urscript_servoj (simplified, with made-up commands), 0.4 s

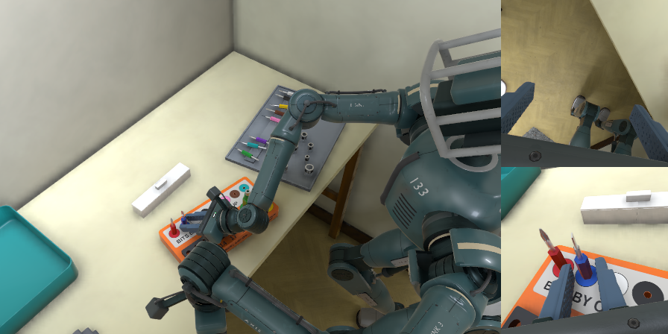R joints 91 -3 -121 73 -144 72 113, 632 17 56, 85 -17 -50, -20 -98 1, 25. L joints 121 55 -108 83 107 -100 42, 490 352 251, 0 0 -100, 26 -97 0, 110. Torso joints 268. Base. Camera 384 666 1060, 8 -65 -76, -99 -13 1
right: servoj([1.5918, -0.0558, -2.1038, 1.2726, -2.5170, 1.2525, 1.9698])
right: rq_move(196)
left: servoj([2.1180, 0.9512, -1.8822, 1.4537, 1.8644, -1.7490, 0.7408])
left: rq_move(0)
set_torso([0.268])
set_base([0.000, 0.000, 0.0000])

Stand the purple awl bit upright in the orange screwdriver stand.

right: servoj([1.6838, 0.0215, -2.0775, 1.4623, -2.4485, 1.3177, 1.9859])
set_base([0.000, 0.000, 0.0003])
